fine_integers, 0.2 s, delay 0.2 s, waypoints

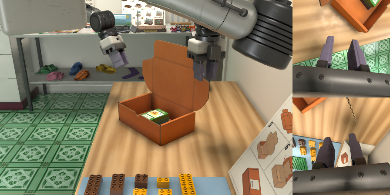R 421 -152 227, -2 0 -100, 99 -11 -2, 30. L 316 218 183, 21 -45 -87, -75 -64 15, 30. Base. Camera -119 -817 510, 43 82 -39, 88 -47 -1
42062,-15172,22666,-23300,-20913,213,3018,31641,21809,18317,25129,-10999,5461,2968,0,0,0

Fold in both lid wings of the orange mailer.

44790,-13922,22926,-20574,-23608,253,3018,37095,22610,19561,20644,-15502,7227,2968,-13,14,-5
